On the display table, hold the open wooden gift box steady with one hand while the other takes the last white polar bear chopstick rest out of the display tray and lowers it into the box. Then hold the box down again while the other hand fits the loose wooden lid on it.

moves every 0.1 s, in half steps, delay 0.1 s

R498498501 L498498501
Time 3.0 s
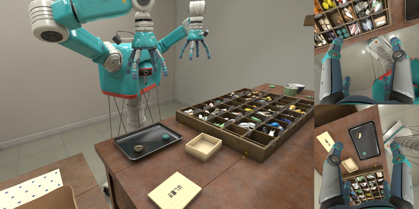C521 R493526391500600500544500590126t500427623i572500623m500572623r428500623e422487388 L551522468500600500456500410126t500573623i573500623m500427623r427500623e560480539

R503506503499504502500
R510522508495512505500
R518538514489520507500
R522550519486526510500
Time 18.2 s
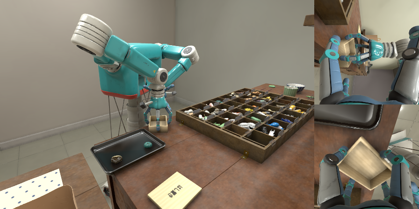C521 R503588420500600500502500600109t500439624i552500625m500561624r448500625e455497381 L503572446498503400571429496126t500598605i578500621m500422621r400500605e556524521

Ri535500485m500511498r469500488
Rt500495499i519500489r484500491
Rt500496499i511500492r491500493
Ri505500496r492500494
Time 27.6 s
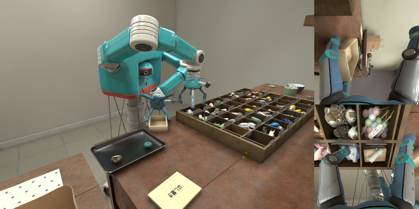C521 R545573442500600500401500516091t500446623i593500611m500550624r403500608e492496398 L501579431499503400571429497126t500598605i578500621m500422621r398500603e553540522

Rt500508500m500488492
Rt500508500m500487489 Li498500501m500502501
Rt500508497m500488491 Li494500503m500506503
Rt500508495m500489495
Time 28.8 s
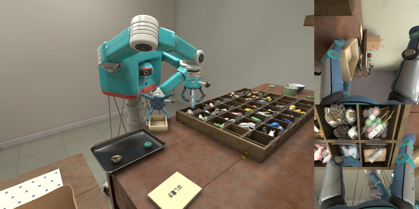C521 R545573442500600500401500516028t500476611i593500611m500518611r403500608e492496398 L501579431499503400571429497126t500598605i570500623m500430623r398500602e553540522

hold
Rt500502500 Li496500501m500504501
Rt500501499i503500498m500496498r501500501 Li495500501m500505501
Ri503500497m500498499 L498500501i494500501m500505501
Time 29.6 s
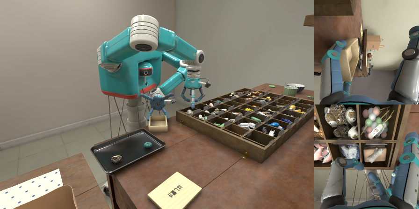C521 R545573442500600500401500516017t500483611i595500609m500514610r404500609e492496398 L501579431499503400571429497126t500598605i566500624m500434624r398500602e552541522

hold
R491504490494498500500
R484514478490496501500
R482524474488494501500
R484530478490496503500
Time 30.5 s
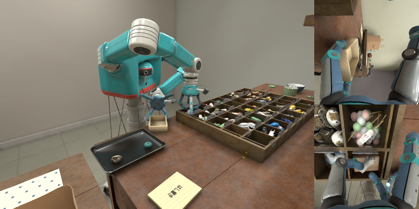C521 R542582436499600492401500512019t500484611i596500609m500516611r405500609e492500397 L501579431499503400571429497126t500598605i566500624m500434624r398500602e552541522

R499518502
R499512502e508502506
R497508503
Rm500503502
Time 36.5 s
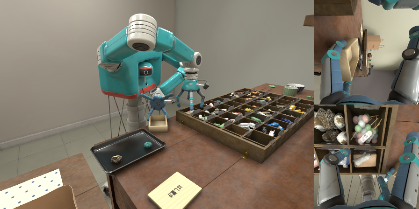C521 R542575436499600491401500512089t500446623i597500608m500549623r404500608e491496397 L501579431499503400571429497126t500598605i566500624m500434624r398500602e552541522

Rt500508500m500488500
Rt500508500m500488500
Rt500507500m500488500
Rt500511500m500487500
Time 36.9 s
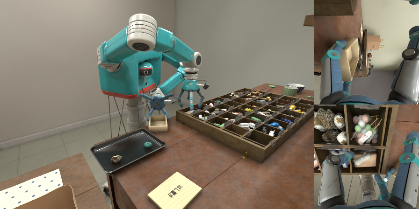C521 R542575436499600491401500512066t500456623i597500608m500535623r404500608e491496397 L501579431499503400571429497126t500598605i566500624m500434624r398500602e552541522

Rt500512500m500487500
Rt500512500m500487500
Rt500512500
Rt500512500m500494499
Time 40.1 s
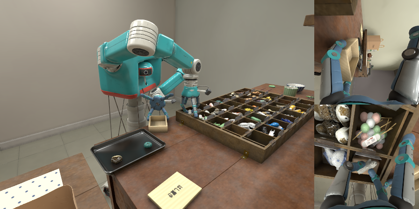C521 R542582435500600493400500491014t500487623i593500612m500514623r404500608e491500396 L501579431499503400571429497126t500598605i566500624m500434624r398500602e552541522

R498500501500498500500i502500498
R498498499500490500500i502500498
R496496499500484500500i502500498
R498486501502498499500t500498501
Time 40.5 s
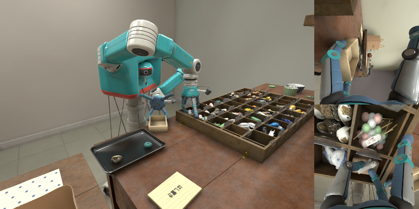C521 R542582435501600493401500486014t500486623i591500613m500514623r404500608e491500396 L501579431499503400571429497126t500598605i566500624m500434624r398500602e552541522

R501474502504520501500
R507466511506532500500i504500497
R510462522506532500500t500501499e505480511
R512466528506528500500
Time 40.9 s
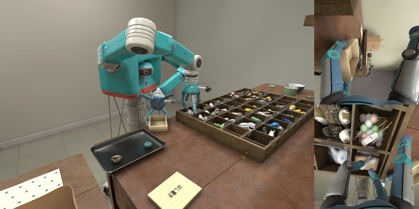C521 R543577436500600496400500500016t500485624i591500613m500514623r404500608e490499395 L501579431499503400571429497126t500598605i566500624m500434624r398500602e552541522

R513472525506524500500i503500497
R508482514504514499500i503500497
Ri503500497
Ri502500498
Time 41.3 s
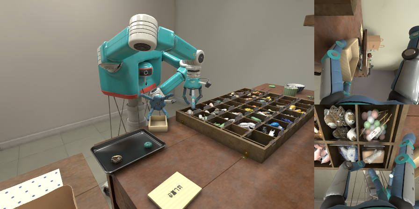C521 R545573440500600500401500514015t500486623i593500612m500514623r404500608e491496398 L501579431499503400571429497126t500598605i566500624m500434624r398500602e552541522

R498498501500500500500
Ri503500497
Rt500492503m500508503
Rt500473506i503500497m500527506
Rt500456504m500547503
Rt500450498m500551498
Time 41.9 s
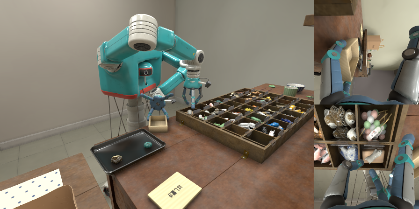C521 R545573440500600500401500514030t500478626i592500612m500521626r404500608e491496398 L501579431499503400571429497126t500598605i566500624m500434624r398500602e552541522

Rt500464494m500538494
hold
Rt500493497
hold
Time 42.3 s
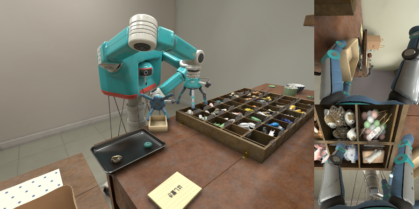C521 R545573440500600500401500514126t500429624i591500613m500570624r404500608e491496398 L501579431499503400571429497126t500598605i566500624m500434624r398500602e552541522

hold
hold
Rt500505500i505500496m500496500
Rt500513500m500488500
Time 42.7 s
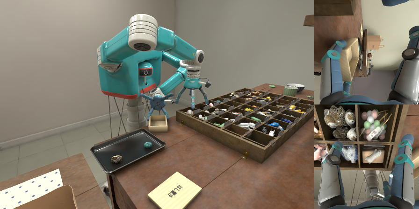C521 R545573440500600500401500514126t500427623i591500613m500573623r404500608e491496398 L501579431499503400571429497126t500598605i566500624m500434624r398500602e552541522

Rt500513500m500488500
Rt500511500m500489500
Rt500507500m500489500
Rt500505500m500489500
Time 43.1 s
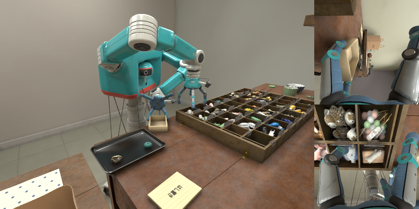C521 R545573440500600500401500514105t500441623i596500609m500559623r404500608e491496398 L501579431499503400571429497126t500598605i566500624m500434624r398500602e552541522

Rt500504500m500489500
Rt500505500m500489500
Rt500506500m500488497
Rt500508500m500488494
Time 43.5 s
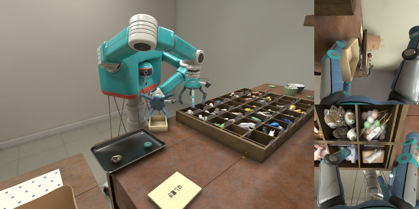C521 R545573440500600500401500514086t500447623i596500609m500547623r404500608e491496398 L501579431499503400571429497126t500598605i566500624m500434624r398500602e552541522

Rt500508500m500488490
Rt500508498m500488490
Rt500507496m500489493
Rt500509493m500489496
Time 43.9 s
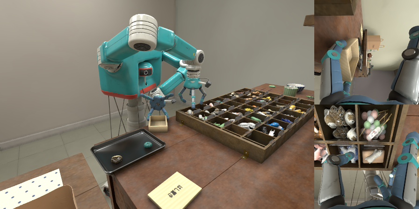C521 R545573440500600500401500514061t500457622i596500609m500531613r404500608e491496398 L501579431499503400571429497126t500598605i566500624m500434624r398500602e552541522

Rt500512491m500490499
Rt500513492m500489500
Rt500510494m500495500
Rt500507497m500495500
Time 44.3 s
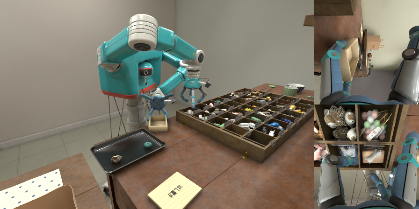C521 R545573440500600500401500514036t500471613i596500609m500520612r404500608e491496398 L501579431499503400571429497126t500598605i566500624m500434624r398500602e552541522

Rt500505499
Rt500505500
Rt500507500
hold
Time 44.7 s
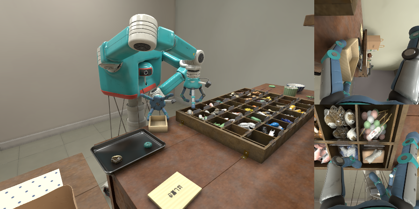C521 R545573440500600500401500514026t500478611i596500609m500517611r404500608e491496398 L501579431499503400571429497126t500598605i566500624m500434624r398500602e552541522

Rt500505500
Rt500500499m500497498
Rt500502498i498500501m500494497r502500502
Rt500501500i500500499m500501500r499500500
Rm500502501
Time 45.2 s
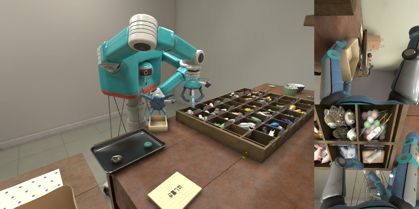C521 R545573440500600500401500514019t500482610i596500609m500514610r404500609e491496398 L501579431499503400571429497126t500598605i566500624m500434624r398500602e552541522

Ri502500498
Ri502500498
hold
Ri502500498
Ri502500498
Ri502500498
Ri502500498
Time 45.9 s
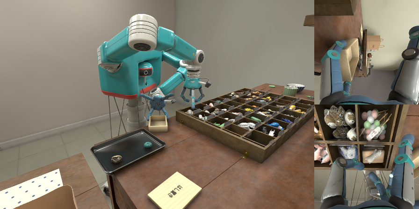C521 R545573440500600500401500514019t500484611i591500613m500516611r405500609e491496398 L501579431499503400571429497126t500598605i566500624m500434624r398500602e552541522

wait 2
R490508486490504501500i504500497
R482522474480506503500
R483534476480504503500
R490540486486502502500i503500497
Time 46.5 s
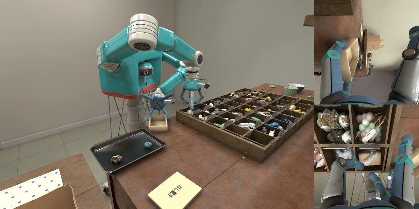C521 R543575437499600493401500516019t500484611i592500613m500516611r405500610e492496398 L501579431499503400571429497126t500598605i566500624m500434624r398500602e552541522

R494540493i503500497
R498534499i503500497
R498526501i502500498e507510502
R498516501
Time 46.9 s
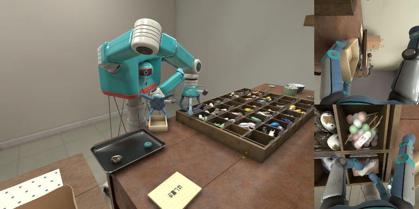C521 R542584435498599487401500517019t500484611i593500612m500516611r405500609e494500399 L501579431499503400571429497126t500598605i566500624m500434624r398500602e552541522

R499506502
Ri502500498
Ri504500496
hold
R497502503498500501500
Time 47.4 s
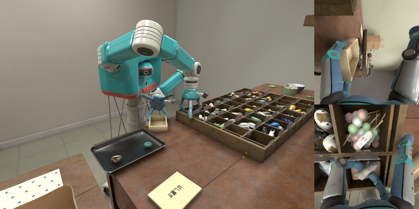C521 R542586435498599487401500517018t500484611i591500613m500515610r405500609e495500399 L501579431499503400571429497126t500598605i566500624m500434624r398500602e552541522

R498502501496498501500m500502502
R499502498494494500500m500503502
R499500498494496500500
hold
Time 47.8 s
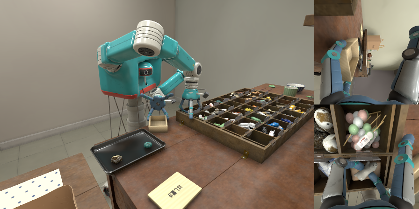C521 R542586435497599484401500515018t500484611i592500612m500515611r405500609e496500400 L501579431499503400571429497126t500598605i566500624m500434624r398500602e552541522

R498500501t500500501
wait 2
R498502501m500502502
R498504501t500499501
Rm500502502
hold
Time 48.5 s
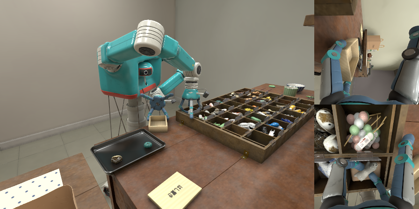C521 R543586435497598483401500514018t500484611i592500612m500516611r405500609e496500401 L501579431499503400571429497126t500598605i566500624m500434624r398500602e552541522

hold
R498502501t500498502
R498500501
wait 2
Rt500504501m500496501
hold
Rt500504500m500495500
Rt500500499m500498499r499500499
Rt500502497i502500498m500494496r501500501
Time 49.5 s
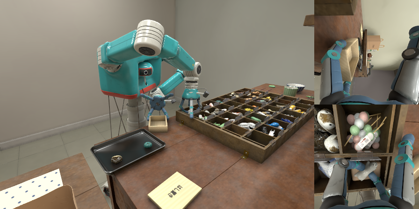C521 R543586435498598483401500514015t500486612i592500612m500515612r405500609e496500401 L501579431499503400571429497126t500598605i566500624m500434624r398500602e552541522

Rt500503497i499500500r504500503
R498500501i498500502r505500504
R498494501i497500502r505500504
R498490501i497500502r505500504
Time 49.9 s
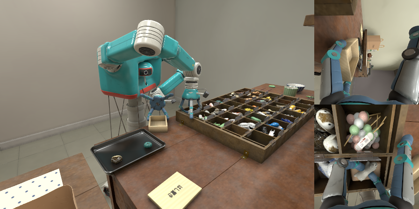C521 R543586435497598483401500514015t500486611i590500613m500515611r408500612e496500401 L501579431499503400571429497126t500598605i566500624m500434624r398500602e552541522

R498486501m500495497r505500504
R498486501t500503499i497500502m500496498r503500502
R498486501t500502499i497500502m500497498r499500499
R500490500i498500501
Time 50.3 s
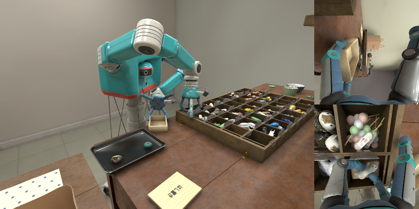C521 R542584434497598483401500514014t500486611i588500615m500514611r413500616e496499400 L501579431499503400571429497126t500598605i566500624m500434624r398500602e552541522

Rr496500497
R498496501
hold
hold
R500484500500502500500
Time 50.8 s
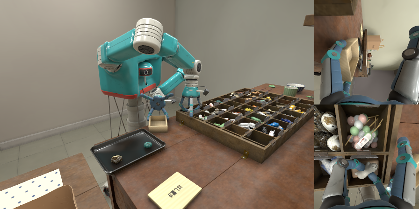C521 R542583434497598483401500514014t500486611i586500616m500514611r413500616e496499400 L501579431499503400571429497126t500598605i566500624m500434624r398500602e552541522

R500468500502506499500
R499456498501512498500
R495454491502516499500
R490464472507522502500
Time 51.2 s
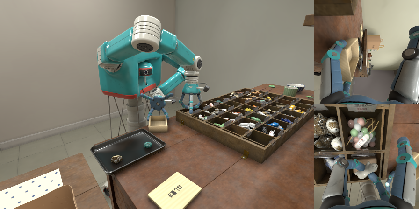C521 R542578434497599484402500519014t500486611i586500616m500514611r413500616e494496400 L501579431499503400571429497126t500598605i566500624m500434624r398500602e552541522

R487474452509530504500e462490473
R482484441511534503500e456498468
R475492440511534503500e452500468
R464498445509534504500
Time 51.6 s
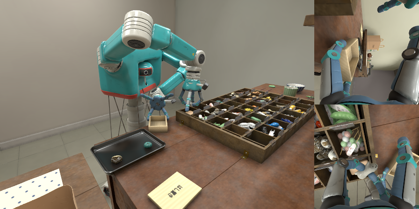C521 R540572426493599491408497538014t500486611i586500616m500514611r413500616e486494395 L501579431499503400571429497126t500598605i566500624m500434624r398500602e552541522

R454500454507534502500
R443502466504536501500
R435504474504536499500
R433506483502536499500
